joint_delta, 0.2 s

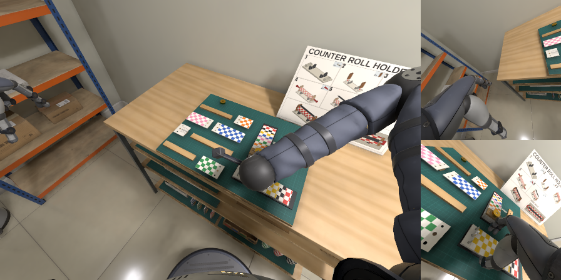R joints 96 32 -123 137 49 -98 145, 385 -159 48, 0 -2 -100, 82 -57 1, 62, tips 15 8 125, 24 85 126, 6 85 126, -10 40 62, -21 39 57. L joints 23 75 9 119 74 -93 25, 449 414 271, 0 0 -100, -100 0 0, 96, tips 15 12 123, 23 -106 124, 6 -106 125, -10 -40 67, -21 -39 60. Torso joints 713. Base. Head -3 51. Camera 126 -4 559, 63 -4 -78, -6 -100 0

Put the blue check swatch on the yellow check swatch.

R534510539502551494468502t500499500i500501500m500500500r500500504l500501502 L500500499499500500500500t500500500i499500500m500500500r500500500l500500500 B500500500
